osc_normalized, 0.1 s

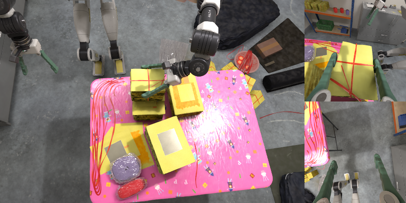R 533 -192 168, 27 0 -96, 0 -100 0, 124. L 656 285 234, -5 -81 -59, -100 6 0, 119. Camera 1030 245 1035, -33 7 -94, 10 99 4

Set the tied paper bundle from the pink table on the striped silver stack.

[0.000, 0.001, 0.000, 0.000, 0.000, 0.000, -1.00, -0.005, 0.000, -0.025, 0.000, 0.000, 0.000, -0.76]
